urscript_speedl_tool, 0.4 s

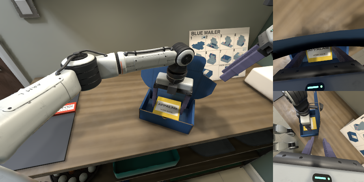R 316 242 358, -36 91 21, 60 5 80, 39. L 143 432 367, 0 100 0, 93 0 -36, 113. Base. Head 20 42. Camera 471, 0 67 74, 100 0 0

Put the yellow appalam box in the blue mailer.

speedl(in_tool([0.000, 0.000, 0.000, 0.00, 0.00, 0.00]), a=5) # right
rq_move(176) # right
speedl(in_tool([-0.001, 0.000, 0.050, 0.00, 0.00, 0.00]), a=5) # left
rq_move(33) # left
set_base([0.000, 0.000, 0.000])
set_head([0.00, 0.00])
